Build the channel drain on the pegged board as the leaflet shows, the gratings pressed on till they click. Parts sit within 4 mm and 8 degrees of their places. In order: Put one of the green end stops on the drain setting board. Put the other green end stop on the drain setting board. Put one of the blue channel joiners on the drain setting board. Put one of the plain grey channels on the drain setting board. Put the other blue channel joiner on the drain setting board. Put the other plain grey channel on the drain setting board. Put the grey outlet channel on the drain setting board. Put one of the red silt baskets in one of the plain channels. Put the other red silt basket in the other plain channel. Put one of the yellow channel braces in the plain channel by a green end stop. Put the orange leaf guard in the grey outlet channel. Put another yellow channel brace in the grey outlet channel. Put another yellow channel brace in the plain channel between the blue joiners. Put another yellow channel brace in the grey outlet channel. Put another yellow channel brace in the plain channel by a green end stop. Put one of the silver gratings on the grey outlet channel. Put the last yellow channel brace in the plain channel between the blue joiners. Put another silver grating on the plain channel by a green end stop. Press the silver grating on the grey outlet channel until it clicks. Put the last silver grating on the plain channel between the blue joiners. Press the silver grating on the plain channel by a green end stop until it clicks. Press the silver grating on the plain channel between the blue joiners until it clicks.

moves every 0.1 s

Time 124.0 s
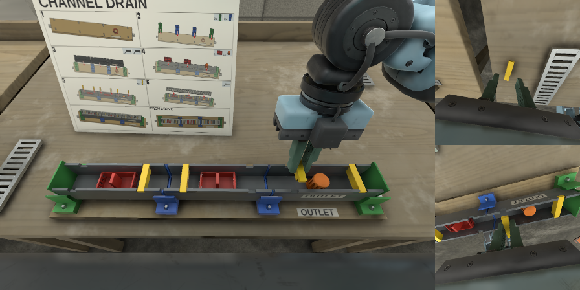C556 R531579287500597475600500499011e605530283 L349596306494597475598500478036e353540243 E500556

R497512497 L501525502500500499472
R499512499 L500515501
R500512499 L500506500
R500512499
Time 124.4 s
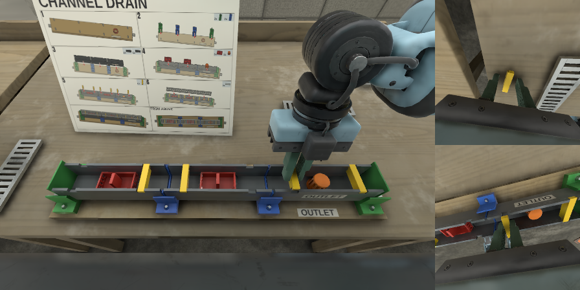C556 R530585286499597475600500499011e605533283 L349603306495597474598499478036e353542244 E500556

R500511500
R500507500 L500500500
hold
hold
L500500500500500500496
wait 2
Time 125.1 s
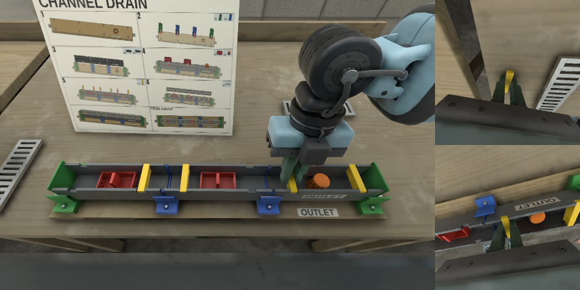C556 R530588286499597475600500499011e605534283 L349603306495597475598500478011e353542244 E500556

R500501500500500501513
hold
R500501500500500500500
hold
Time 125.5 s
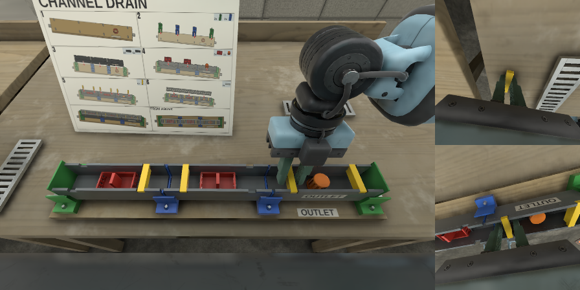C556 R530588286499597475600501499024e605534283 L349603306495597475598500478011e353542244 E500556

R500494501 L505495499500499500500
R500483501 L513486498
R501474500e499484499 L526480496500498500500
R501472499e499482498 L540479492500496500500e498494496
